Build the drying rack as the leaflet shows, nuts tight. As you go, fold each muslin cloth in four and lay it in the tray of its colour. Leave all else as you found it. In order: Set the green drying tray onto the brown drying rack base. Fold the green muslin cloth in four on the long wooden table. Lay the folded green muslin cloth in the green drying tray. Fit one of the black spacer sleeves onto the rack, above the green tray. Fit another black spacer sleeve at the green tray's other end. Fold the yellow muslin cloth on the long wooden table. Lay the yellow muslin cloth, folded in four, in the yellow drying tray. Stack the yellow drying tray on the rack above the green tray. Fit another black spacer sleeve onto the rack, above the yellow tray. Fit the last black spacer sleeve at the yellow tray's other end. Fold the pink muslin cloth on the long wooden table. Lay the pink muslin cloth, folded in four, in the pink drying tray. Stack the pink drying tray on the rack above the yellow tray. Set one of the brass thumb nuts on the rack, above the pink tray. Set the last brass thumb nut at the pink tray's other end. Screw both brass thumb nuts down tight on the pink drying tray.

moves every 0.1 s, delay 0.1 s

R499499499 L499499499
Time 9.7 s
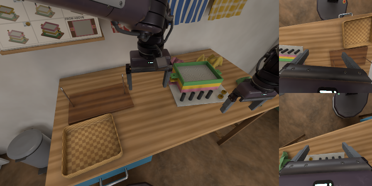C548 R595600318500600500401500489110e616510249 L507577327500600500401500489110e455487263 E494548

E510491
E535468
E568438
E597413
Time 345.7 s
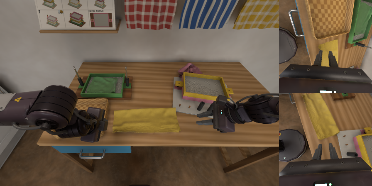C547 R564619320454583533530480593025e631553231 L462619315509588547515452587020e384549279 E500547

R495501505490513498500 L498493505500508502503e496492493
R494501505490513498500 L499492504500507502500
R494502505490513498503 L498493504500507502500
R495502505490513498500 L498493505500508502500
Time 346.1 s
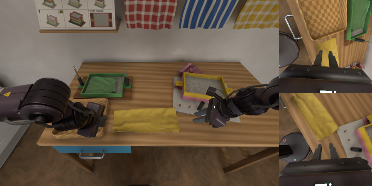C547 R562619322462588528546492588025e631552242 L462616317512588546525453585020e382545276 E500547

R495501505490513498500e494491528 L498492505500508501500
R495501504490513498500 L498492504500507501500
R494501504490513498503 L498493504500507502500
R494502504490513498500 L499493504500507502500
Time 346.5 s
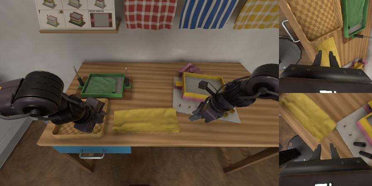C547 R560621325470593520565505576031e629549254 L461613320515589544537454581023e380545273 E500547

R495502504490513498500 L498493505500507502500
R495502504490513498500 L498492505500508502500
R494503505491513498500 L497490506501509503500
R493507506493514497500 L496488509504510505500
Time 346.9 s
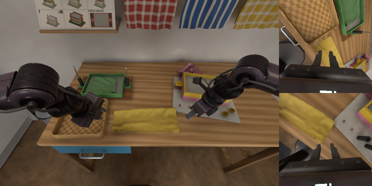C547 R558622327476597510579513560031e625547265 L461610322517589542548456576023e380544271 E500547

R493511506495514496504 L496486511505512507503
R493512506496514496500 L496485512506513508500
R492512507497514496505 L496485512507513508500
R492512507497514496500e485496521 L495485512507513508500
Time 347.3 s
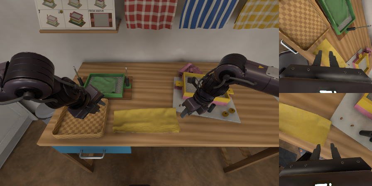C547 R555627331483598507591513540036e619547274 L459604327515588546566456561023e380542271 E500547

R492511506496515496500e482492522 L495484512506513508504
R493511507496515496500e482495521 L495484512506513508500
R493512506496514495500e481496521 L496485512506513508500
R493511505497513496500e479494520 L496486512506512508500
